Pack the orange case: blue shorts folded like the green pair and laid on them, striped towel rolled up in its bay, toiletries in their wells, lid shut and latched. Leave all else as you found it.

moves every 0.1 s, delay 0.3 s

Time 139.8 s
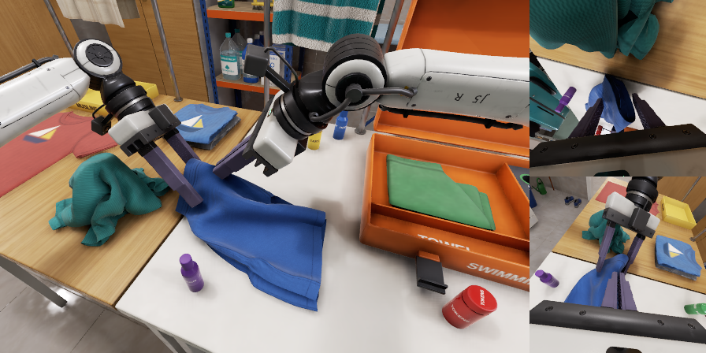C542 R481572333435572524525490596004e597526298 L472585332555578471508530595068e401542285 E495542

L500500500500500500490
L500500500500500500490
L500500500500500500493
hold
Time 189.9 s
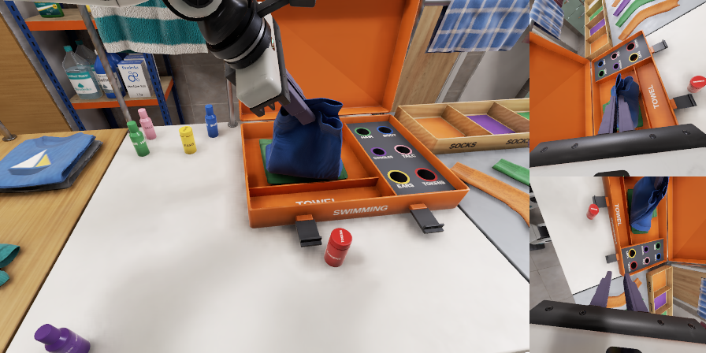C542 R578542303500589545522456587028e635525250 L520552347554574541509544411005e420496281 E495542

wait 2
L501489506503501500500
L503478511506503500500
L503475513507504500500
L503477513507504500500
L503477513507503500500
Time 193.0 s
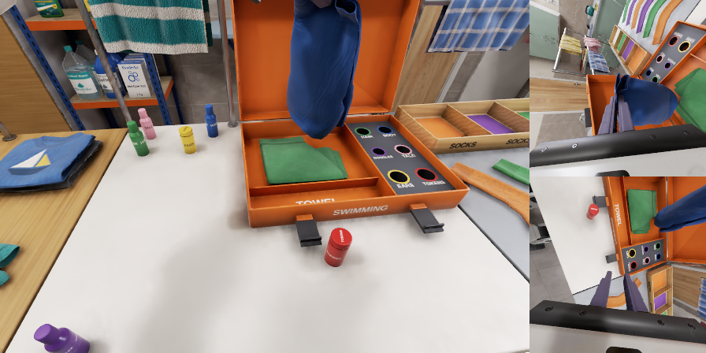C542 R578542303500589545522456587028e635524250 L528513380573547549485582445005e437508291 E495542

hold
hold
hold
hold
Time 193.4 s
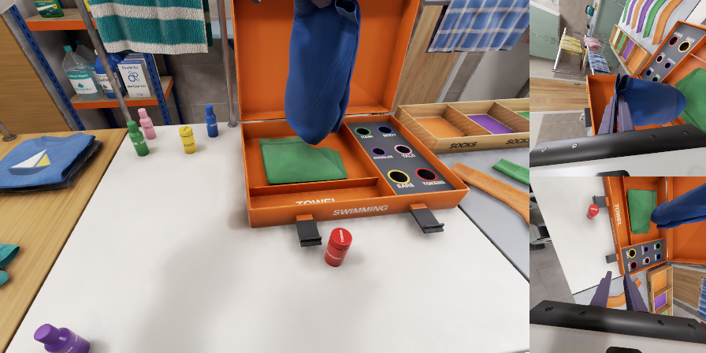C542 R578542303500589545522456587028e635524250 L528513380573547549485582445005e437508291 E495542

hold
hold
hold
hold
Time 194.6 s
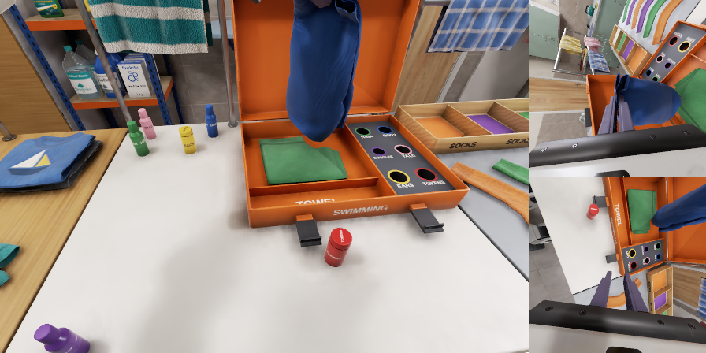C542 R578542303500589545522456587028e635524250 L528513380573547549485582445005e437508291 E495542

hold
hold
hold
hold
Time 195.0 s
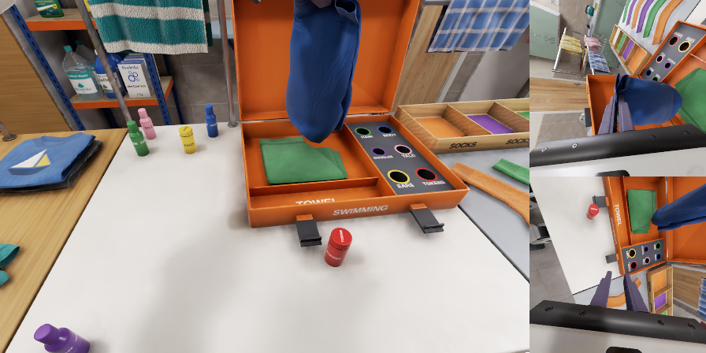C542 R578542303500589545522456587028e635524250 L528513380573547549485582445005e437508291 E495542

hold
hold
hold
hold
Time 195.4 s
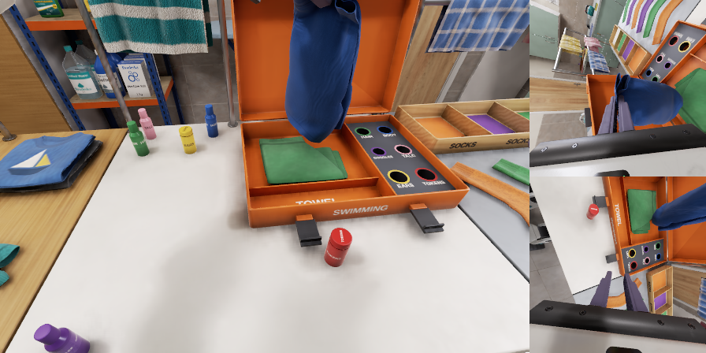C542 R578542303500589545522456587028e635524250 L528513380573547549485582445005e437508291 E495542

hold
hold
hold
L500504500
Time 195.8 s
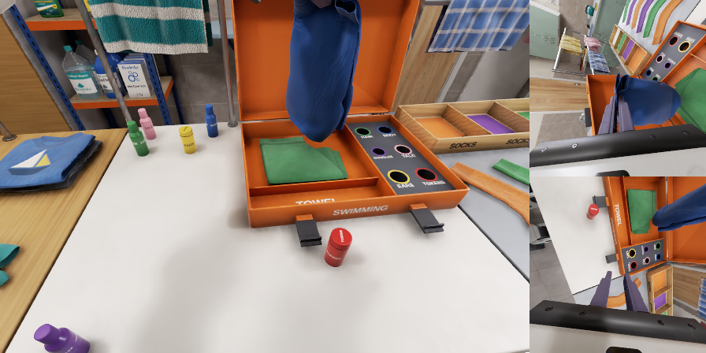C542 R578542303500589545522456587028e635524250 L528513380573547549485582445005e437508291 E495542

L500509499
L500511499499500500500
L500510498e496500500
L500510497
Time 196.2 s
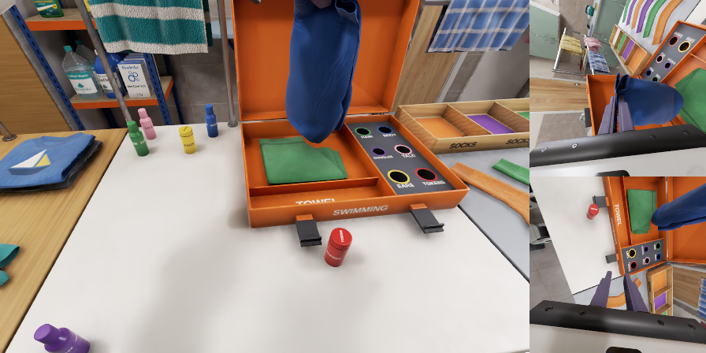C542 R578542303500589545522456587028e635524250 L528513380573547549485582445005e436508291 E495542

L500509497500500501500
L499510496498498501500
L499509494496496501500
L498509491496495501500
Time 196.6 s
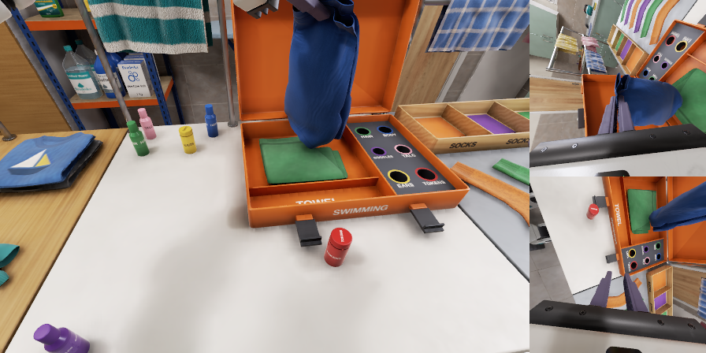C542 R578542303500589545522456587028e635524250 L528518379573548549485581444005e433509291 E495542

L497510489496494501500
L496509487495494501500
L496509485495495501500
L496509486496495501500
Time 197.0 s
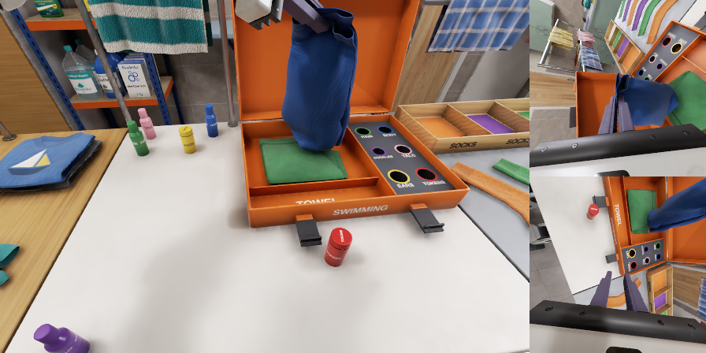C542 R578541303500589545522456587028e635524250 L527522377570550550486579440005e431507290 E495542

L496509486496495501500
L496509486495494500500e495486492
L496509486494494500500
L496509485495495500500
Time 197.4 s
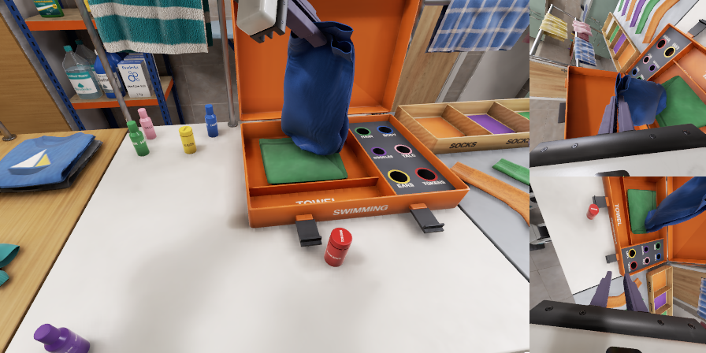C542 R578541303500589545522456587028e635524250 L526527371564555553492574433005e426503287 E495542

L495509484495495500500
L495508484495494500500
L495508484494494500500
L495508485494494500500
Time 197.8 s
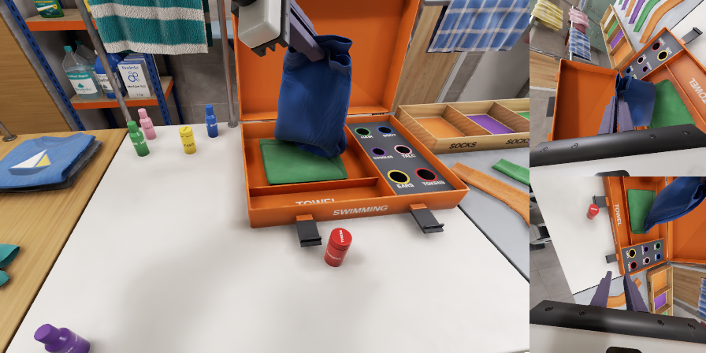C542 R578542303500589545522456587028e635524250 L524531364560559554498569427005e424498283 E495542

L495509486495494500500
L496509488495494500500
L496509490495495500500e503491494
L498510491495497500500
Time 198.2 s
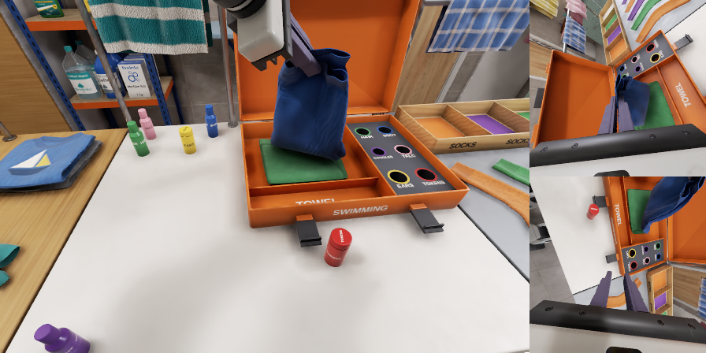C542 R578542303500589545522456587028e635524250 L522535357555563554505562422005e422493280 E495542

L499511491495500500500
L499511492495501500500
L499511493496501499500
L499511493496501499500
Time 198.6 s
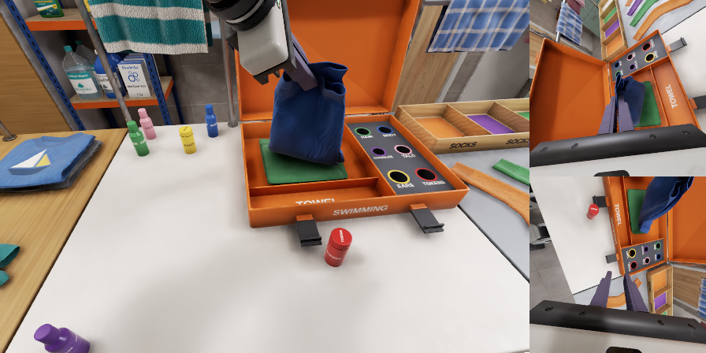C542 R578542303500589545522456587028e635524250 L520539353551567554511557418005e422490277 E495542

L499512493496501500500
L499512494496501500500
L500512496495501499500
L500512497495501499500
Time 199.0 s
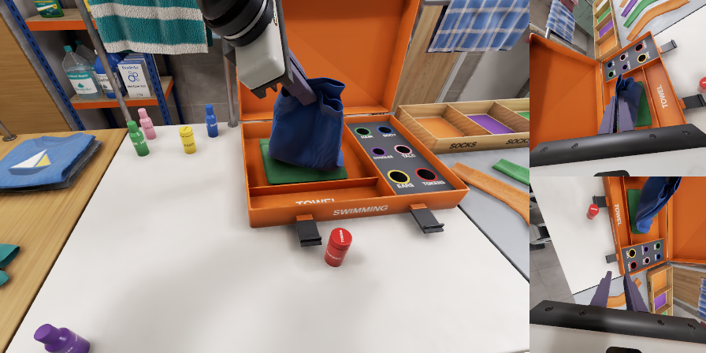C542 R578542303500589545522456587028e635524250 L520544349552570548510551415005e420492278 E495542

L500512497496500499500
L500507498498500500500
hold
hold
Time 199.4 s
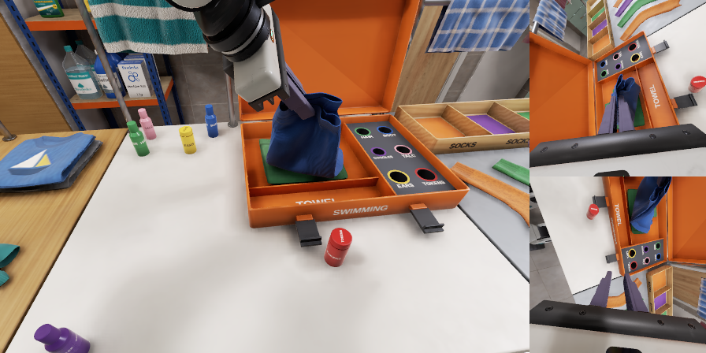C542 R578542303500589545522456587028e635524250 L519550347553573542509545411005e419495280 E495542

hold
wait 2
R498502510501499503497
R496504520501499507495
R495505524501499508500
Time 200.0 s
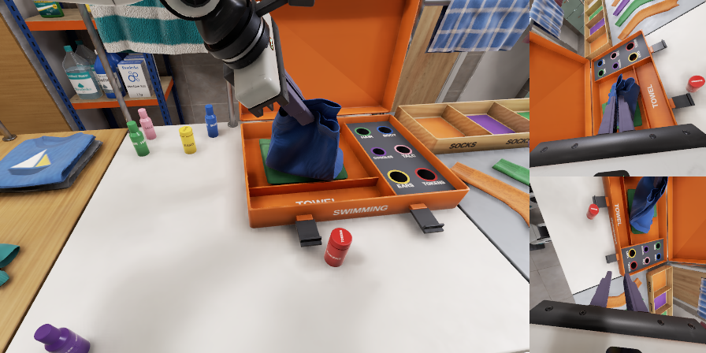C542 R578542303500589545522456587028e635524250 L519551347553574541509544411005e419496281 E495542

R494505523502498508500
R494505523502498508494
R494506523502498509495
R494506523502498509500
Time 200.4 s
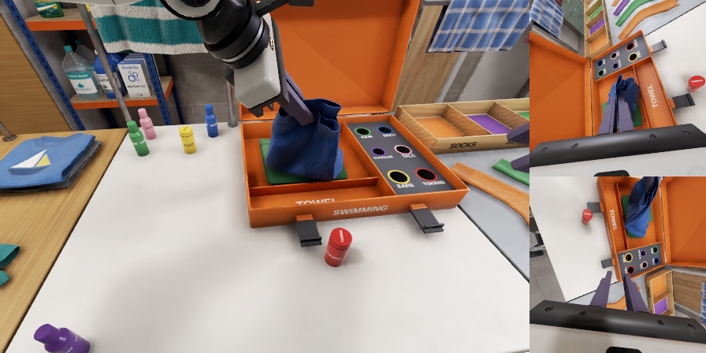C542 R576543310492589545524458587026e636526250 L519551347553574541509544411005e419496281 E495542

R494506522502498508497
R493506522502498508500
R493507523501498508500
R493507523501499508500
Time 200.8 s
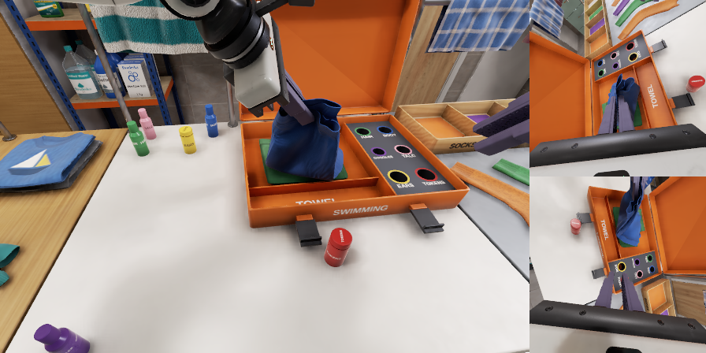C542 R574546319480586547526459587018e636529249 L519551347553574541509544411005e419496281 E495542

R492507523502499508495
R493507522502498508500
R493507522501498508500
R493508522499499507500
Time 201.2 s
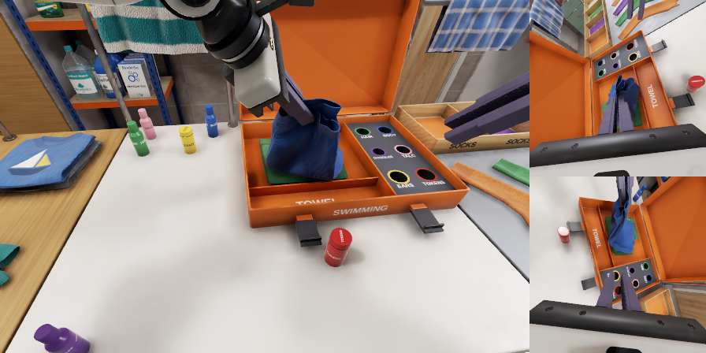C542 R571549329469582547529461587015e636531250 L519551347553574541509544411005e419496281 E495542

R492509522497501505500 L500499500501501500500
R491509521496501505500e494493515 L501497499
R490510520496501505503e493495517 L502496499501501499500
R489510521496501504503e492498519 L503496498
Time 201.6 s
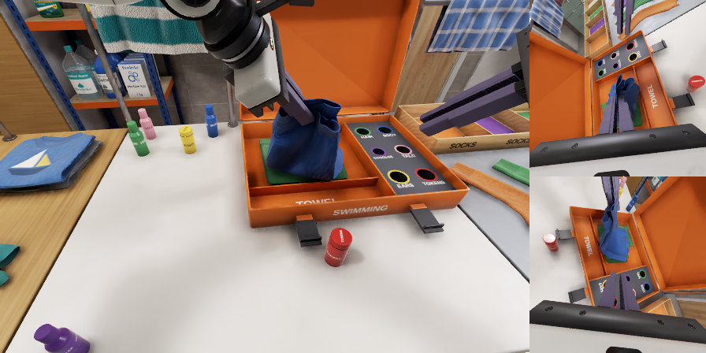C542 R568552339458577547531464588010e635531253 L519551347553574541509544411005e419496281 E495542

R488512521495501504503e490496521 L503495498501501500500
R487511521495501504503e489496521 L503493498
R486510520496501504494e488499522 L504493497501501500500
R485512520496501504500 L504493497
